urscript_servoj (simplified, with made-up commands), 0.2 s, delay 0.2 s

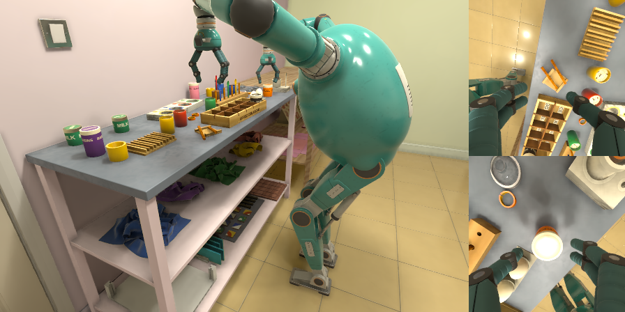R joints 138 97 -115 113 -74 79 -1, 446 -362 931, -1 -2 -100, -78 -63 2, 74, tips 0 -46 145, 12 45 147, -12 45 147. L joints 147 108 -100 121 -65 101 52, 372 360 1044, 0 0 -100, 98 17 0, 60, tips 0 39 145, 12 -38 146, -12 -38 146. Torso joints 401. Base. Camera -121 1109 1167, 44 -80 -41, -88 -47 -3
right: servoj([2.4126, 1.6915, -2.0050, 1.9693, -1.2952, 1.3811, -0.0234])
right: rq_move(106)
right: set_thumb([0.000, -0.046, 0.145])
right: set_index([0.012, 0.045, 0.147])
right: set_middle([-0.012, 0.045, 0.147])
left: servoj([2.5701, 1.8906, -1.7387, 2.1085, -1.1418, 1.7577, 0.9146])
left: rq_move(133)
left: set_thumb([0.000, 0.039, 0.145])
left: set_index([0.012, -0.038, 0.146])
left: set_middle([-0.012, -0.038, 0.146])
set_torso([0.401])
set_base([0.000, 0.000, 0.0000])

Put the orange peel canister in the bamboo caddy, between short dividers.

right: servoj([2.3822, 1.6858, -2.0115, 1.9770, -1.3134, 1.3455, -0.0173])
right: rq_move(128)
right: set_thumb([0.000, -0.041, 0.145])
right: set_index([0.012, 0.040, 0.147])
right: set_middle([-0.012, 0.040, 0.147])
left: rq_move(131)
left: set_thumb([0.000, 0.040, 0.145])
set_base([0.000, 0.000, 0.0001])
